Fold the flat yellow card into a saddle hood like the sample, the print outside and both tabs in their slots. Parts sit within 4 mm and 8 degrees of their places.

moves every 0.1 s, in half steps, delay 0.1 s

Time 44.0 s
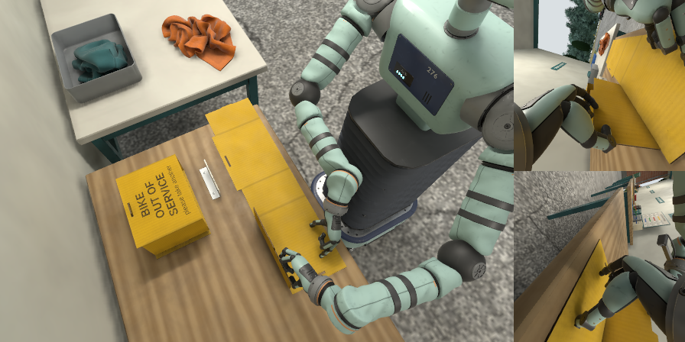C563 R532725313447584486522498403055t512491602i513582606m505537563e526682411 L507706289447585506540531414022t514485590i514437591m505463563e604683290

hold
hold
Ri503495502
Ri503494502
hold
Ri503493502
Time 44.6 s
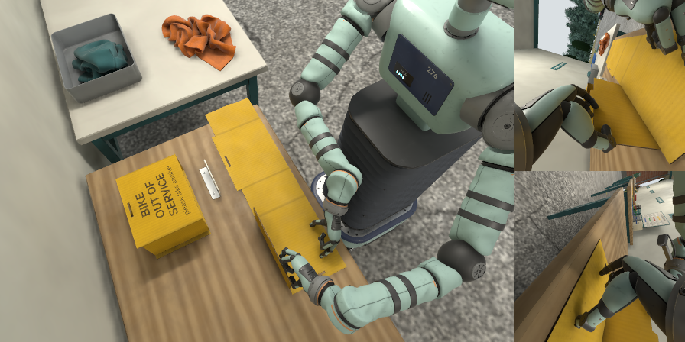C563 R532725313447584486523498403055t512491602i513582606m505537563e526682411 L507706289447585506540531414022t514485590i514437591m505463563e604683290

hold
Rt505503501
hold
Ri504495501
hold
Ri504496501
hold
Rt505502500
Ri504497500
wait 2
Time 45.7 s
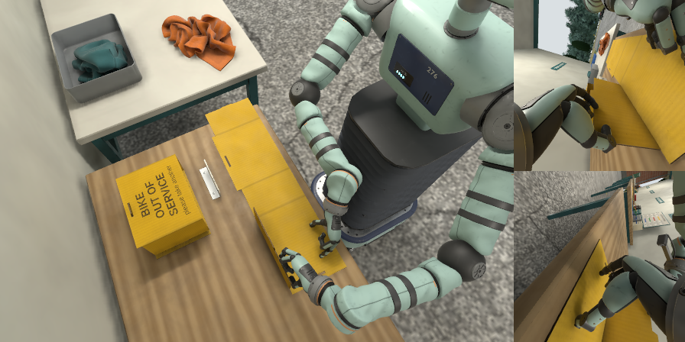C563 R532725313447584486523498403055t512491602i513582605m505537563e526682411 L507706289447585506540531414022t514485590i514437591m505463563e604683290

hold
Ri504495502
Ri503494502
Ri503493502
Rt505503501
hold
Ri504493502
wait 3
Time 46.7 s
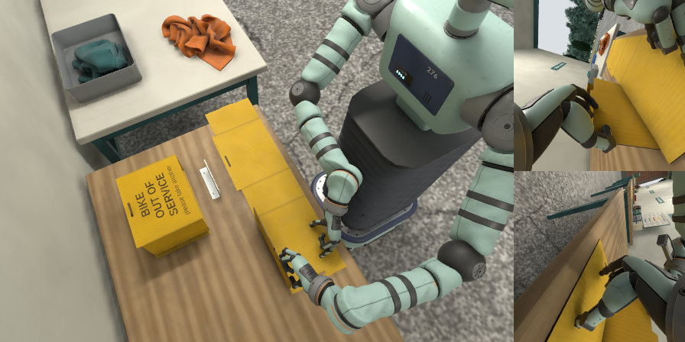C563 R532725313447584486523498403055t512491602i513582606m505537563e526682411 L507706289447585506540531414022t514485590i514437591m505463563e604683290

hold
Rt505502500
Ri504494501
Ri504495501
hold
hold
Rt505503501
Ri503496501
hold
hold
hold
hold
hold
Rt505502500
hold
hold
hold
hold
hold
hold
Rt505503501
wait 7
Rt505502500
hold
Ri504496501
R497508503t504503502i503495502 Lt500502500i500498500
R488486517500502497500t502507502i500494497 L510496518499498498500t499507501i499492501
R475454539501504494500t502514496i500489488 L525490542499496498500t499512507i499487508
R459442560497504490500t499516488i498492487 L520490564497490497500t499514512i499484514
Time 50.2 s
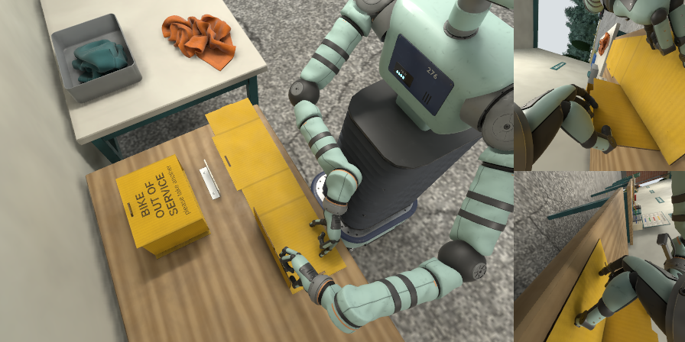C563 R531725314448584486522498402051t514494603i514579607m505537563e524682412 L508706291448585505541531414026t514487591i513435591m505463563e606684290

R443458579494504487500t499512488i500494488 L503494576496486493500t499516512i500486512
R434472586492502484500t499510492i500493495 L490498579495484491500t502514506i501490504
R431478586493502482500t500503501i501496499m500500499e449482598 L486500577496482493500t501509501i501494499
R431480583495502481500t500497500i500499499m499500500 L486502574498482491500t500505499i500496499
R431478583493504482500t500502498i500498499m500499500 L489504574497482490500
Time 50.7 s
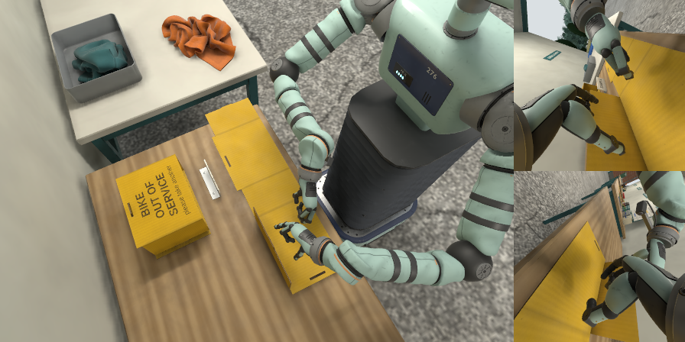C563 R516715334459589483518490402026t513512592i513565592m505537562e510680435 L508706309453588495554525420057t514508604i513414604m505463563e610688291

R431478583493504482500t500501497m500500501 L487502576495482491500e469516526
R433478585493502482500t500502498i500498500 L487500576496482493500
R433478585493502482500t500503499 L487500576497482490500
R433480582494502484500t500509499i501492498m500500498 L487502576497482490500
R433482582494504484500t500502500i500500501m500500499 L486504574495482491500
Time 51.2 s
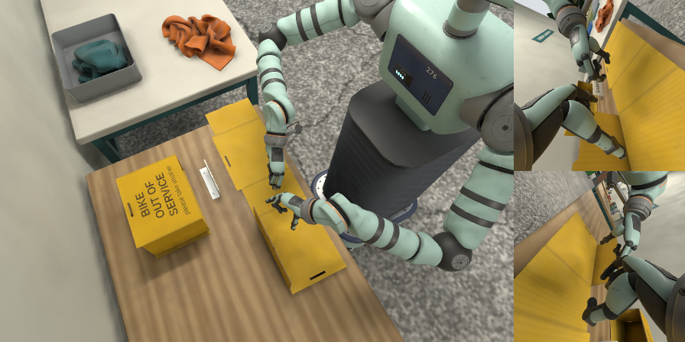C563 R498710356474594477514480403024t513513590i513563591m505537563e503671462 L505707329463592485569516430061t513511603i513411604m505463563e602691298

R435484585496504483500t500499500i500502500 L488502573496482493500
R442492587498502486500t500497501m500500501 L489502574496482493500e452516555
R449504589498504488500t500499500i500502500 L489502574497482490500e451512559
R455514592502504490500 L488504573497484490500e453506560
R462520594504504492500 L486506571496486493500e456504560
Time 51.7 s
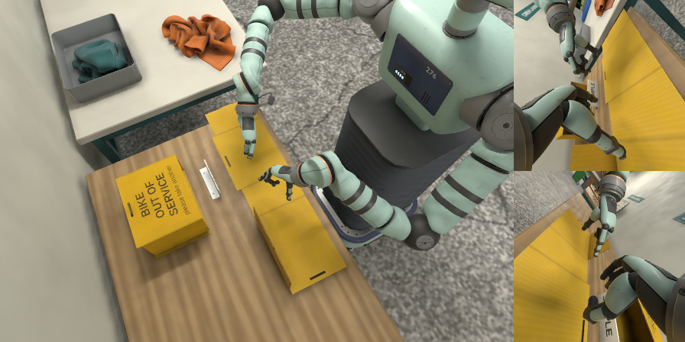C563 R481708380486596474507475403022t513515591i514563591m505537562e505659483 L502709349475594475582507443061t513511603i513411604m505463563e590695312

R465524592504504492500 L484512568499490496500e461500553
R465524592505504493500 L483516567499494498500e460486533
R465524592505504493500 L481518565499496498500e457472517
R465524592506504492500 L479522562e459472519
R465524592506504492500 L479524562e468484534
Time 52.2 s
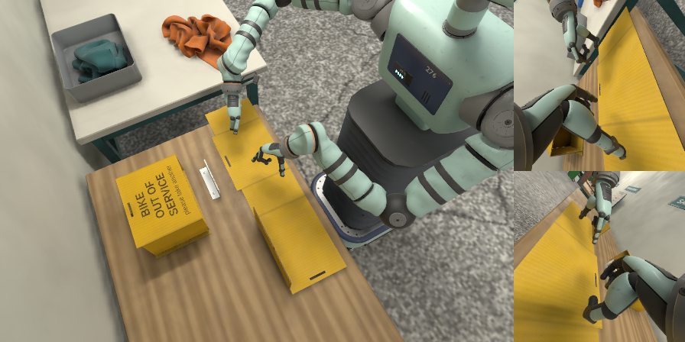C563 R470715407492597478501478403022t513516590i514564591m505537563e512658496 L496713368481594471587502450061t513511603i513411604m505463563e578692323

R463524593505504493500 L480524561e475492545
R463522593505506493500 L480524561
R465522592505506493500 L480524561
R477516563503502495500 L486514543
R494504524 L496504517
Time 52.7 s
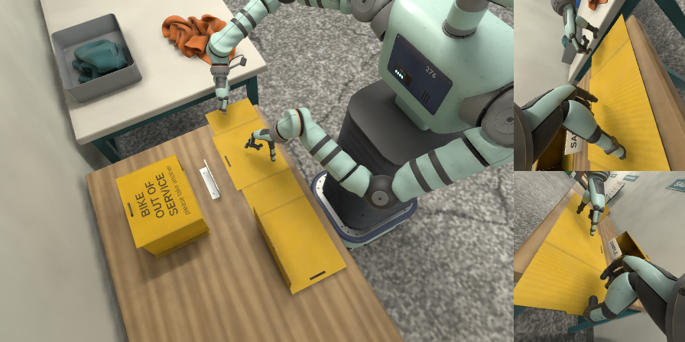C563 R460722433499598482496482402022t513516590i514564591m505537563e517660501 L490721386482594471587501450061t513511603i513411604m505463563e571689336

hold
hold
hold
hold
L503496500
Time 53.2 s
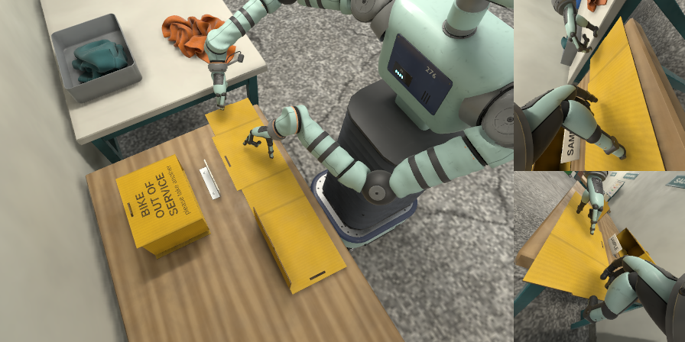C563 R459723436500598482495482402022t513516590i514564591m505537563e517660501 L489722388481594471587502450061t513511603i513411604m505463563e570689338

R503498497 L504496499
hold
hold
hold
hold
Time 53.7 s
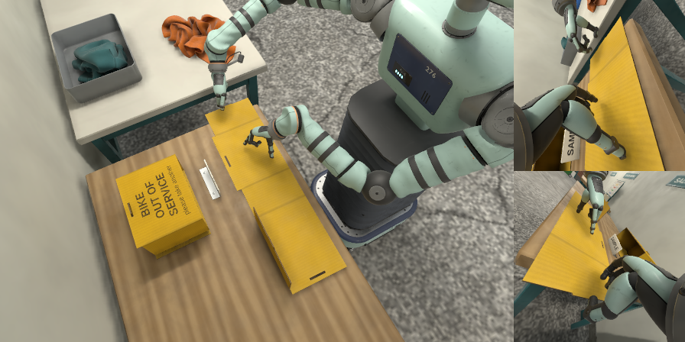C563 R459723436500598482495482402022t513516590i514564591m505537563e517660501 L489722388481594471587502450061t513511603i513411604m505463563e570689338

R504508499501502502500 L504508499
R506520498 L504518499
R506522498 L504516499
R503518497 L503512500
R503510497 L503510500
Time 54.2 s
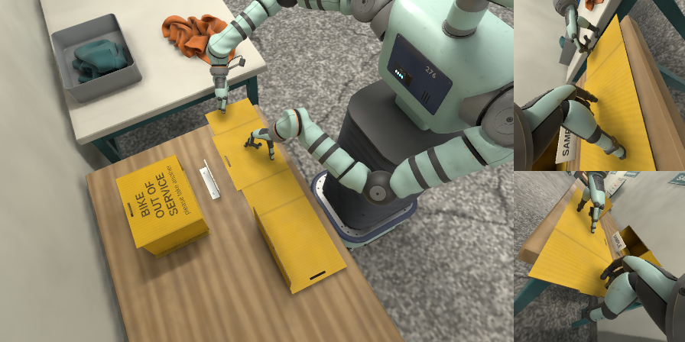C563 R459728435499599483495483402022t513516590i514564591m505537563e517663501 L490725388481594471587502450061t513511603i513411604m505463563e571690338

R505502496 L503508500
R506498495 L503506497
R506496492 Lt503498501
R505496491 Li501500500
R504496489 Lt504498501
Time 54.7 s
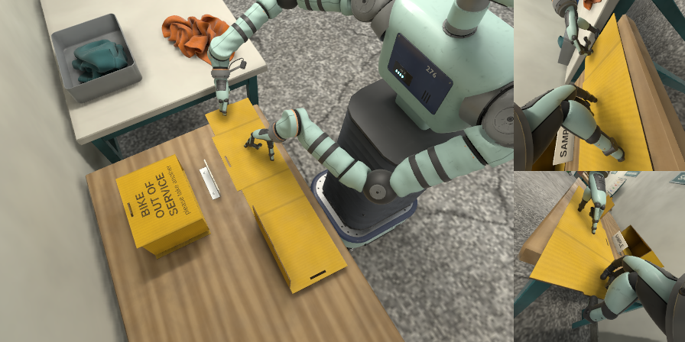C563 R460729434499599483495483402022t513515590i514564591m505537563e517664500 L490726388482594471587501450062t510512603i512411604m505463563e571690338

R504494492
R505490493503500500500 Lt505497501i502500500
R505484493506500501500t501501500
R505478493506500501500t502501500 Lt506496501
R505474491507500499500 Lt506496502
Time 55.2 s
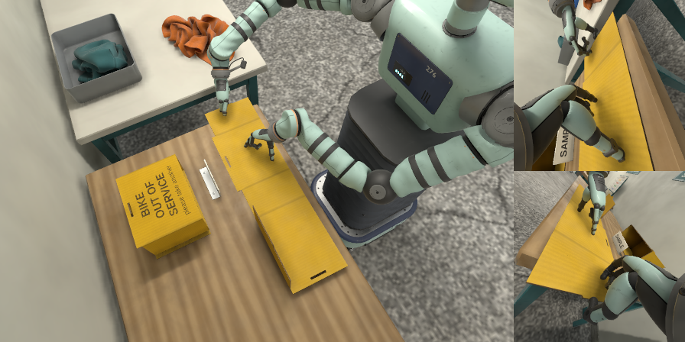C563 R461727433499599486495486401023t512514591i514564591m505537563e517662500 L490726388482594471587501450063t511512602i512411603m505463563e571690338

R505472488512500498500 Lt506495502
R507470486513500500500t503503499 Lt507495502i502501500
R508466485514500498500
R510464481516500500500 Lt507494502
R511464478517502499500t504504498 Li502502501
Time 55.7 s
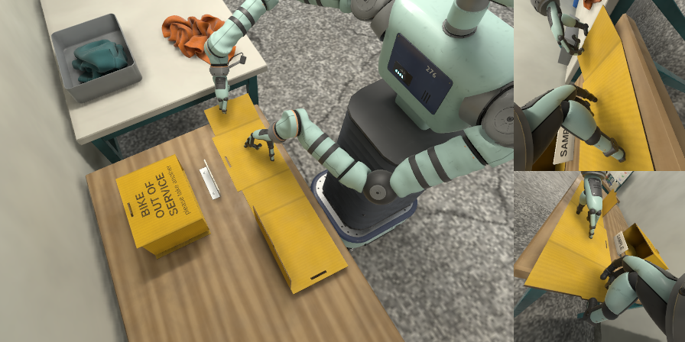C563 R461720432500600497495497400024t512513591i514564591m505537563e514655500 L490726388482594471587501450063t511513602i513411603m505463563e571690338

R512466477517502499500t504505498 Lt507493503i502504502
R513472478514500498500 Lt508493502i502506502
R506494492502500499500 Lt508492502i502508502
R498518507487500500500 Lt508492503i502509503
R496532514483500501500 Li502510503
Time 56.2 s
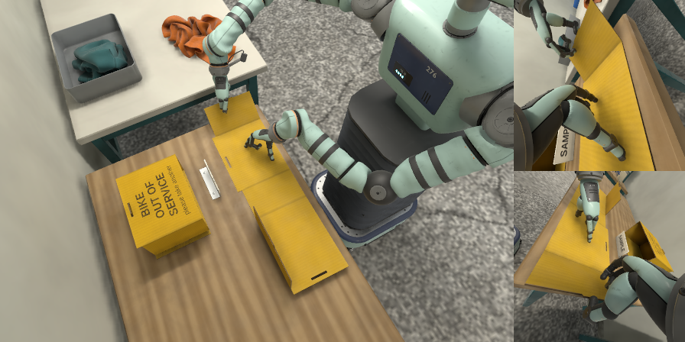C563 R463715429500600505494505400022t513515590i514564591m505537563e512650498 L490726388481594471587502450062t512512602i513412603m505463563e571690338

R496534514483500501500 Li502511503
R494524518487500500500e509520505 Li502512503
R492510522493500501500t503504500 L503502497i502512503
R491494523 L503486497t507491503i502512503
R491484523t499499501 L504470499
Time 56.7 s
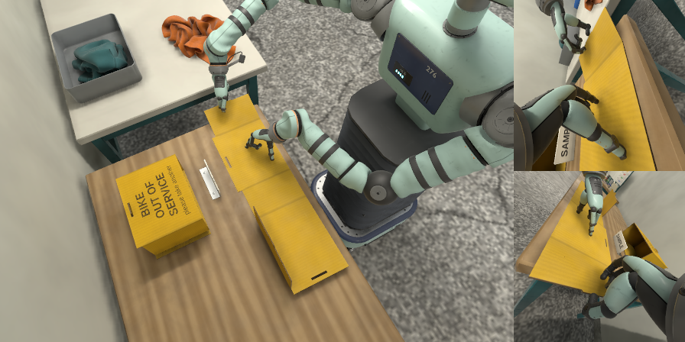C563 R460721434500600494495494400019t516518589i514564591m505537563e514655500 L490725388481594471586502450057t514510603i513418606m505463563e571690338

R496486517t498497501 L503474500i500499500
Lt496504499i499489498
Lt494506498i498487497
Rt499499500
Lt497504499
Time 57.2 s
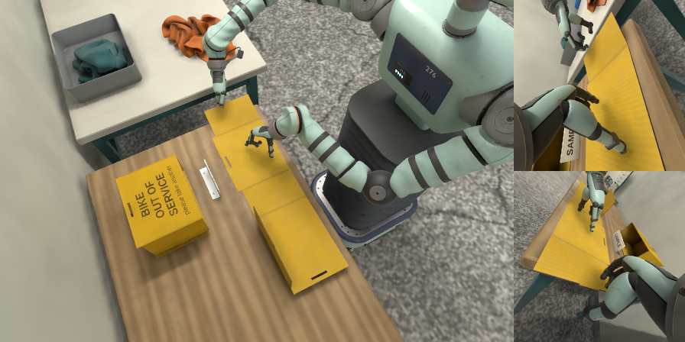C563 R459720437500600494495494400022t514516590i514564591m505537563e515654502 L490722388481594471587502450057t515508604i513413605m505463563e571689338

R502498499
L503496500
hold
R503488500 L502490499
R503472500e509508498 L502474499500500503500e511488517
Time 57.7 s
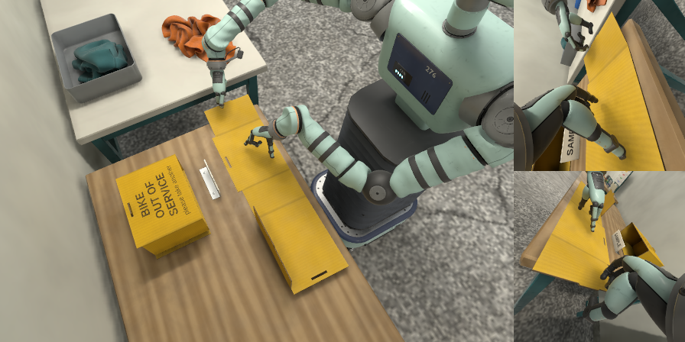C563 R459720437500600494495494400022t514515590i514564591m505537563e515654501 L490722388482594471587502450061t513511603i513412604m505463563e571689338

R503456497e516508494 L503456500e522474529
R504448502498502501500e515494493 L506446501e521462532
R506446501e511488491 L506446501e517462530
R504452499e508488488 L503452500e512460527
R500460497e506486485 L500462497e512460524
